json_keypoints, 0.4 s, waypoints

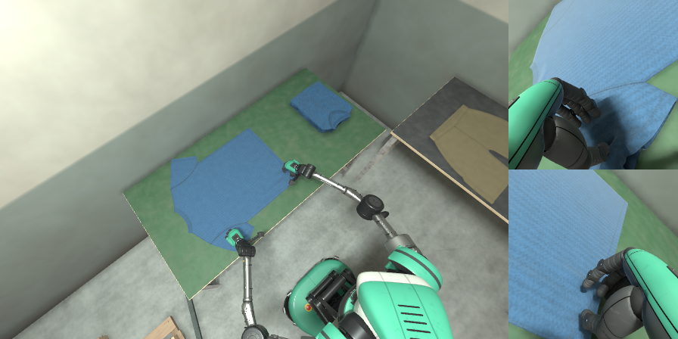R 749 -238 37, 4 0 -100, 100 0 4, 26, tips 12 26 122, 25 68 127, 1 66 124, -13 67 122, -28 69 109. L 650 226 33, 2 2 -100, -100 0 -2, 35, tips 14 -22 124, 22 -72 126, 4 -72 126, -13 -72 122, -27 -74 110. Base. Camera 400 253 1366, 34 -24 -91, -64 -76 -4
{"right": {"points": [743.5, -237.2, 156.9, 725.9, -237.7, 36.0, 771.5, -237.6, 38.0], "thumb": [11.6, 26.4, 122.0], "index": [25.3, 67.6, 127.3], "middle": [0.7, 66.4, 124.2], "ring": [-12.9, 67.2, 121.9], "little": [-27.5, 68.6, 109.3]}, "left": {"points": [647.4, 223.7, 153.4, 622.9, 225.9, 32.8, 677.9, 225.8, 34.1], "thumb": [14.0, -21.6, 123.9], "index": [21.9, -71.5, 126.2], "middle": [3.9, -71.8, 125.6], "ring": [-12.7, -72.2, 121.8], "little": [-27.5, -74.3, 109.5]}, "base": [0.0, 0.0, 0.000]}

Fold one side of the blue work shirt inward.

{"right": {"points": [738.3, -234.1, 158.2, 711.9, -234.0, 36.6, 777.8, -233.9, 40.1], "thumb": [13.4, 14.7, 123.3], "index": [21.9, 78.6, 126.0], "middle": [0.5, 79.9, 125.1], "ring": [-12.3, 75.9, 122.0], "little": [-27.6, 80.5, 109.3]}, "left": {"points": [644.1, 228.4, 154.5, 611.9, 230.1, 33.5, 684.0, 230.0, 35.8], "thumb": [15.0, -11.5, 124.7], "index": [21.1, -82.2, 125.7], "middle": [3.9, -82.0, 125.3], "ring": [-12.7, -82.7, 121.8], "little": [-27.5, -84.8, 109.6]}}
